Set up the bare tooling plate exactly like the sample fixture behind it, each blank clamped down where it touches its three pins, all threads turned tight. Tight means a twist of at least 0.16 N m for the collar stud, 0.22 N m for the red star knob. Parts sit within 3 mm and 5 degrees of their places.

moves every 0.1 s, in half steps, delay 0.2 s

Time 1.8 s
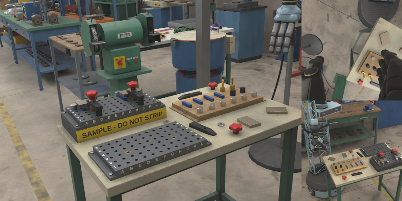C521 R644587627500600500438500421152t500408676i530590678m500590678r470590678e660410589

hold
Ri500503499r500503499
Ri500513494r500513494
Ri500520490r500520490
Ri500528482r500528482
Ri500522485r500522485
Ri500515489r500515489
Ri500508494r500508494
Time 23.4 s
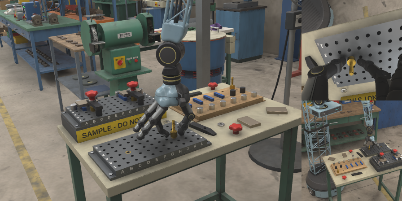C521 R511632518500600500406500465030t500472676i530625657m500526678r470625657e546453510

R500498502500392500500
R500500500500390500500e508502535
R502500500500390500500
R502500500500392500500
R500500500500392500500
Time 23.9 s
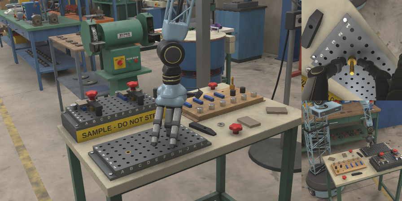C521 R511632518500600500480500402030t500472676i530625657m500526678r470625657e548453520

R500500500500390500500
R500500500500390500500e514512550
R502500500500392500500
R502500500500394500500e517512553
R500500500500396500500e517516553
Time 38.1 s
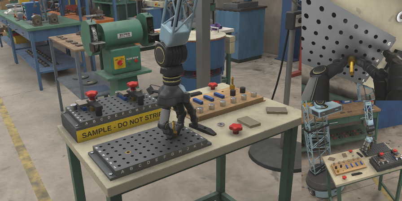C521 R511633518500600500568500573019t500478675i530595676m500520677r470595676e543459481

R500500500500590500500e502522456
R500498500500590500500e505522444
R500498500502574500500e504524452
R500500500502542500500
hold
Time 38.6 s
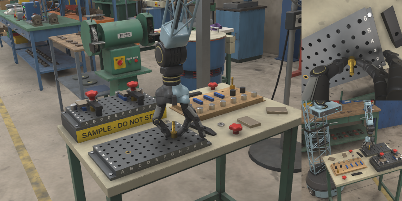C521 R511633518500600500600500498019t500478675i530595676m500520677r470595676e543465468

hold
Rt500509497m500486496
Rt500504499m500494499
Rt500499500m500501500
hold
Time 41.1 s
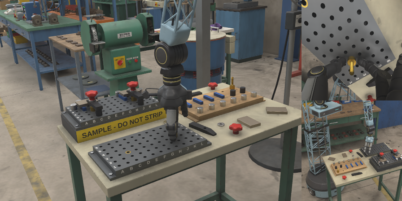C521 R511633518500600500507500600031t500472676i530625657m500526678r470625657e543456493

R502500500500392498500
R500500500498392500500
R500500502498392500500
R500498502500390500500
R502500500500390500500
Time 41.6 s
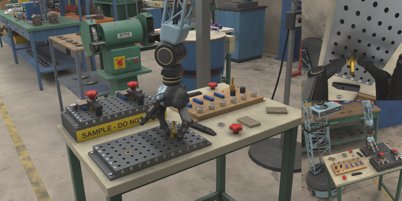C521 R511633518500600501426500567031t500472676i530625657m500526678r470625657e545454504

R500500498500390500500
R502500502500392500500
R500498502500392500500
R500498500500392498500
R500500498500390498500
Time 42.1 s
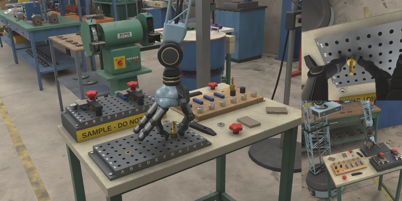C521 R511633518500600500407500463031t500472676i530625657m500526678r470625657e546453515

R500500500500390500500
R502500502500392500500e509504537
R502500502500392500500
R500500500500390500500
R500500500498390500500
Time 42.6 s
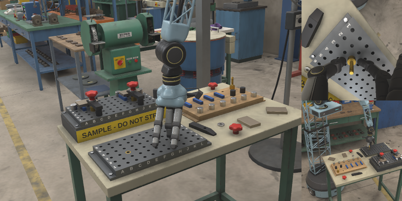C521 R511632518500600500482500402031t500472676i530625657m500526678r470625657e549454524

R500500500498392500500
R500500502500394500500e516510548
R500500500500394500500
R500500498500398500500
R502500500500402500500
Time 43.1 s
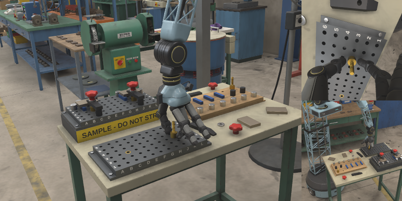C521 R511632518500600500573500431031t500472676i530625657m500526678r470625657e553457538

R500498500500426502500
R500500500498464500500
hold
hold
hold
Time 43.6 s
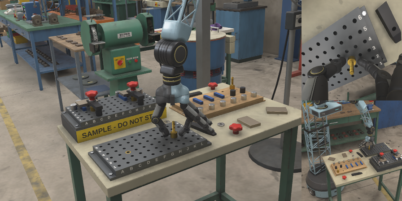C521 R511632518500600500600500497031t500472676i530625657m500526678r470625657e556461548

Rt500503500m500497500
Rt500505500m500494500
R500500500m500491500
Rt500505500m500496500
Rt500502500m500501500
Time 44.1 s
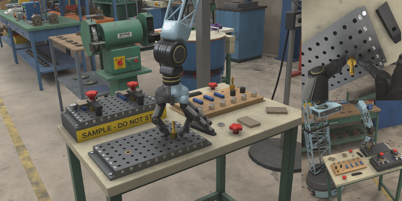C521 R511632518501600500600499496027t500474676i530625657m500524678r470625657e556461548

Rt500511496i500498502m500484493r500498502
Rt500522490i500495505m500466483r500495504
Rt500530485i500491507m500454474r500491507
R500498500500520502500i500491507m500456475r500492507
R500498500500558502500t500529486i500492506r500492506
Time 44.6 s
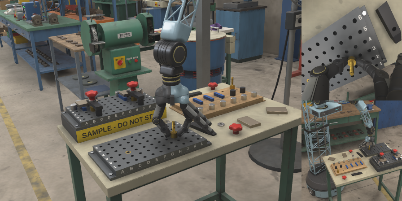C521 R511633518501600500600499496018t500478675i530622660m500520677r470621660e556461548

R500498500500586500500i500492505r500492506
R500498500500600500500i500492505r500492505
R500498500502604500500i500492505r500492505
R500498500502608500500i500492505r500492505
R500498500500610500500i500492505r500492505
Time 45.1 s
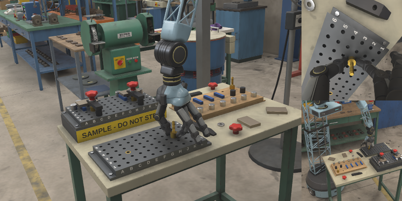C521 R511633518500600499578500437018t500478675i530609669m500519677r470609669e554458541

R500498500500610500500i500492504r500493504
R498498500500610500500
R498498500500610500500
R500498500500610500500i500496502r500498500
R500498502500610500500
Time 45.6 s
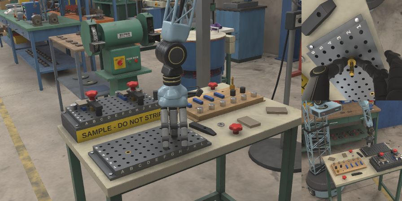C521 R511633518500600500489500401017t500478675i530598675m500519677r470600675e549455527

R500498502500610500500r500498501
R500496500502608500500r500497501
R500498502500608500500
R500498502500610500500
R500496502500610500500
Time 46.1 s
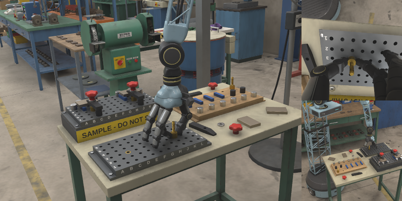C521 R511633518500600500410500456017t500478675i530595677m500519677r470596676e547454517

R500498502500610498500
R500498502500610500500
R500496502500610500500
R502496502500610500500
R502498500500610500500e494504449
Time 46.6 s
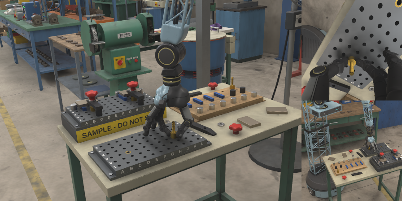C521 R511633518500600500410500544017t500478675i530594677m500519677r470595676e545454507

R502498500500610500500
R502496500500608500500
R502498500500608500500
R502498500500610500500
R500496500500610500500
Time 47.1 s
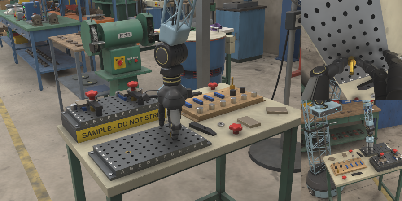C521 R511633518500600500499500600017t500478675i530594677m500519677r470595676e544455496

R500496500500606500500
R500496500500600500500
R500496500500598500500
R500498500500596500500
R500498500500596500500
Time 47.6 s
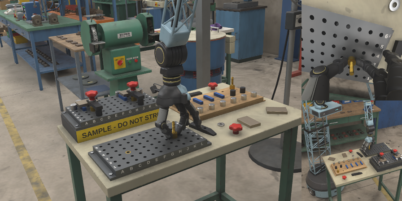C521 R511633518500600500576500565017t500478675i530594677m500519677r470595676e543459482

R500496500500594500500e502520450
R501498496500582500500
R501498492500548500500
hold
hold
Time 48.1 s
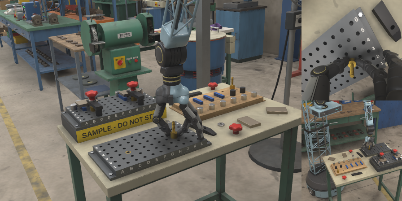C521 R511633520500600500598500483015t500480674i530594677m500519677r470595676e543464470

R498498486t500524488m500461479
Rt500511496m500481493
Rt500499500m500499500
R500498488m500501500
hold
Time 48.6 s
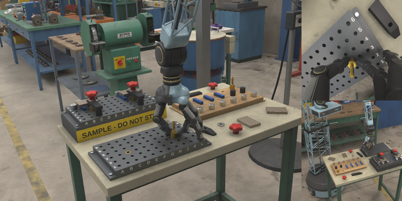C521 R511633520500600501598500480016t500480675i530594677m500519677r470595676e543465469

R501500494500500500500t500500499m500499499
Rt500499499m500499499
Rt500495500i500506497m500503499r500506498
R502500502t500494501i500517491m500505500r500517491
Rt500493501i500517491m500506500r500520489
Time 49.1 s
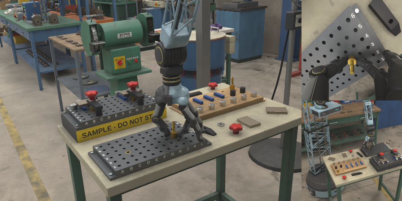C521 R511633518500600500598500480022t500477675i530594677m500523678r470595676e543464468

Rt500496501i500516490m500503501r500516490
R500494498i500513490r500514489
R500486498i500511491r500510492
R503464504500496500500i500510492r500508493
R508438513500492500500
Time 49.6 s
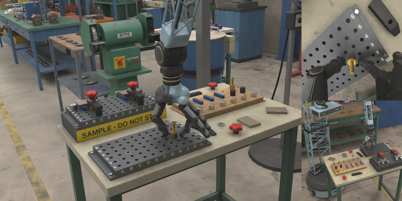C521 R511632518500600500598500480034t500470676i530617664m500528678r470618662e543464469

R518416531500478500500e519424512
R532406548500462500500e520416531
R542428568500448500500r500501499e516426561
R548464579500440498500e509448588
R554490583500436498500e505468603
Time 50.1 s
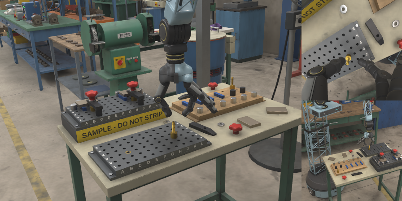C521 R516614525499600500600501500034t500470676i530625657m500528678r470624657e547449472

R554494585500434498500
R558494586500434498500
R557496588500434500500
R557496592500432500500
R559498594500428498500
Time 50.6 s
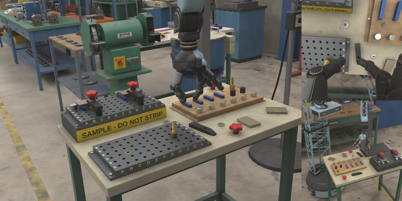C521 R529610547500600501583500556034t500470676i530625657m500528678r470625657e550438498

R561498592500428498500
R561498592498428500500
R561498594498428500500
R562500597500426500500
R563502595500426500500
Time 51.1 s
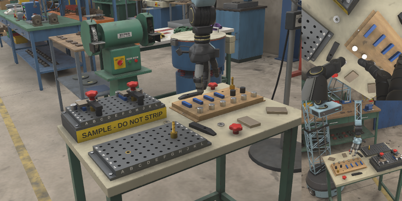C521 R544610571500600500531500595034t500470676i530625657m500528678r470625657e559433531

R564502599500424500500
R565502605500420500500
R569504608500418500500
R571506608500416500500
R573508610500414500500
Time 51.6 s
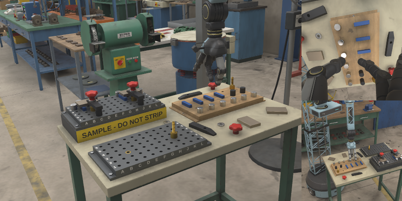C521 R561611597500600500461500592034t500470676i530625657m500528678r470625657e576432560

R574508614500412500500e588520588
R574510614500412500500
R572512612500412500500
R564516599502424500500
R547522575502446500500
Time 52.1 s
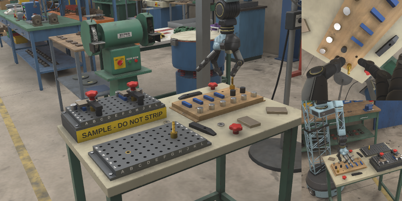C521 R579613626500600500407501536034t500470676i530625657m500528678r470625657e598437584

R527520542500468500500
R510510519500484500500
R505504505502494500500
hold
R500500500
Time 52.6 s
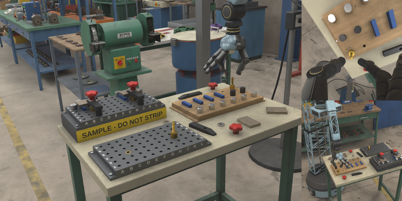C521 R588617640500600499400500500034t500470676i530625657m500528678r470625657e614444597

hold
hold
R500518500
R498534500
R500546500
R500544500
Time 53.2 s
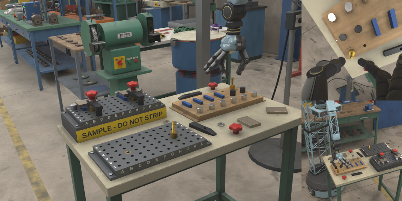C521 R588618640500600500400500500034t500470676i530625657m500528678r470625657e613445597

R500544498
R500542498
R500536498
R500528500
R500514500
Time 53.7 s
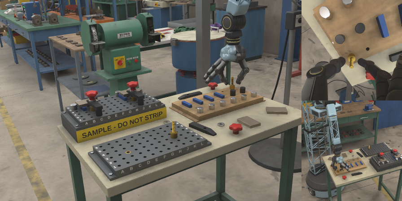C521 R588630640500600500400500500034t500470676i530625657m500528678r470625657e612455600

hold
hold
R500500500
Rt500502500m500498500
Rt500505500m500495500
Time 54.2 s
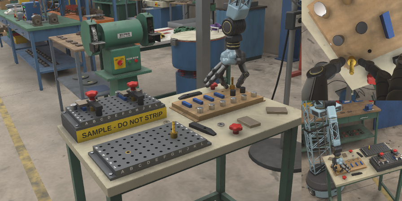C521 R588634640500600500400500500034t500470676i530625657m500528678r470625657e611459600

Rm500495500
Rt500505500m500495500
Rt500501500m500499500
Rt500504499i500499501m500494498r500498502
Rt500508498i500495504m500487496r500495505
Rt500512496i500491507m500482493r500493506
R500496500i500492507m500484494r500492506
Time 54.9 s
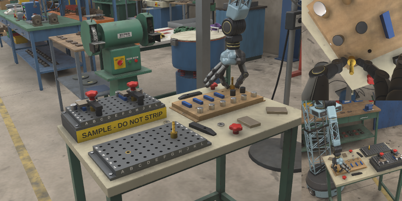C521 R588634640500600500400500500023t500475676i530625657m500522678r470624657e611459600

R500486500t500511496i500492506m500484494r500492506
R500474500i500492506r500492506
R500468500i500492506r500492505
R496466498500498500500i500492505r500492505
R483468478498486500500r500492505
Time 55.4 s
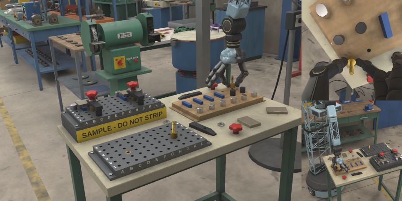C521 R588631640500600500400500500019t500477675i530613667m500520677r470614665e612456600

R464470453498470500500i500498501r500492505
R440468430500454500500i500496502r500492505
R427466410500444500500i500495503r500493504
R420470401500438500500
R418478397500434500500
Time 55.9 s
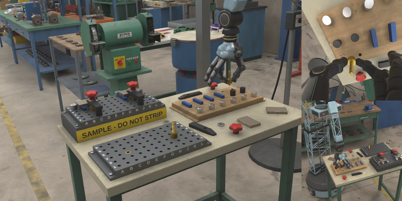C521 R581623632500600500402500480019t500477675i530605671m500520677r470602673e609448595

R416482397500434500500
R416482397500434498500
R416482399500434500500e439482442
R416484397498434500500
R416486397498436500500
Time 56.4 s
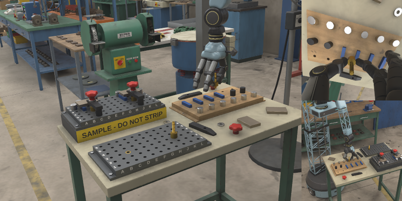C521 R560617606500600501430500429019t500477675i530600674m500520677r470598675e594440582

R416486399500436500500
R416486397500434500500
R418486397500434500500
R418488397500436500500
R418488397500436500500
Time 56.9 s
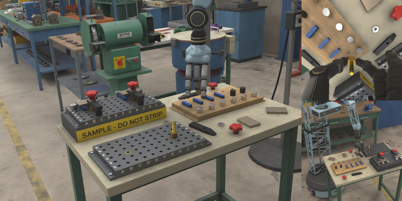C521 R539614579500600500482500402019t500477675i530600674m500520677r470598676e580437567

R416488397498434500500
R416490397498434500500
R416492399500434502500
R416494397500434502500
R417496395500434500500e461530461
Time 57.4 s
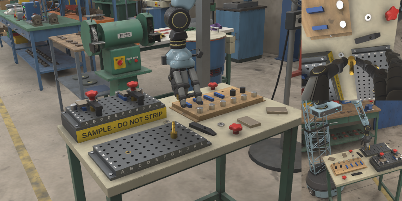C521 R517611552501600500541500409019t500477675i530600674m500520677r470598676e570439556

R418500397500436500500e459538460
R416504397500436502500e460544463
R418508397500434502500e460552463
R420514399500434502500e460560463
R422524401500438502500e459572460
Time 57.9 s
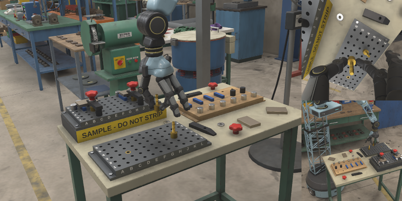C521 R495610525500600500585500448019t500477675i530600674m500520677r470598676e560448547

R429548412500444502500e457588456
R439568424500452502500e458598452
R457566444500464502500e469582460
R471548462500476502500
R486526482499488504500
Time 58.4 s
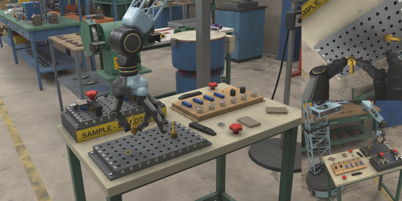C521 R476620501501600500600499500019t500477675i530600674m500520677r470598676e549468536

R495510493
R498502500500500502500
hold
hold
hold
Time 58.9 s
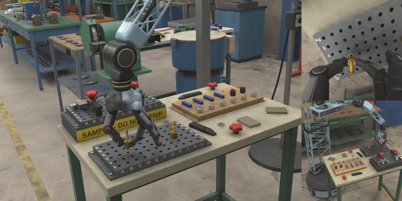C521 R472627495500600500599500511019t500477675i530600675m500520677r470598676e546477532

hold
hold
R502506502498500498500
R502514502
R500520502498500498500
R500518500
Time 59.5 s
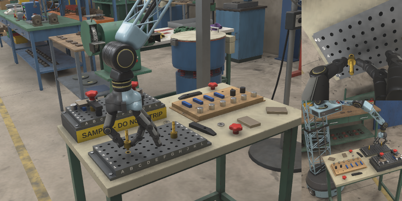C521 R472628495501600500599499511019t500477675i530600675m500520677r470598676e547478532

R502512500
hold
hold
R500500500502536500500e495486479
R500500500502574500500
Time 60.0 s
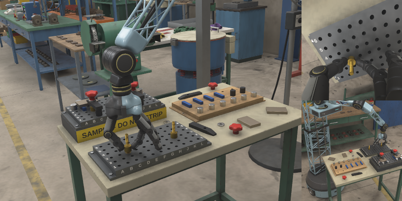C521 R472631495501600499599499511019t500477675i530600675m500519677r470598676e546481532

R500500500502594500500
R502500500500596498500
R500500502500596498500
R500500502500596500500
R500500500502596500500
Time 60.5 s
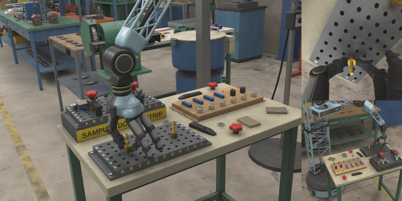C521 R472631495501600499584499445019t500477675i530600675m500520677r470598676e544477525

R502500500502598498500
R500500500502598498500
R500500502500602500500
R500500502500604500500
R500500500502604498500e493490447
